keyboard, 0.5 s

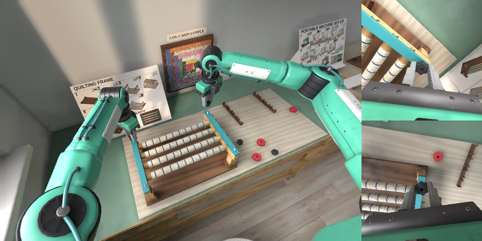R 95 515 565, 0 100 1, 76 0 65, 26. L -234 555 416, 0 100 -1, -80 1 60, 26. Base. Camera 709, -4 75 67, 100 5 0

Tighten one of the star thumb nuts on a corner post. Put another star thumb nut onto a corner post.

R> d4 f25 s9 q9 x26 L> x25
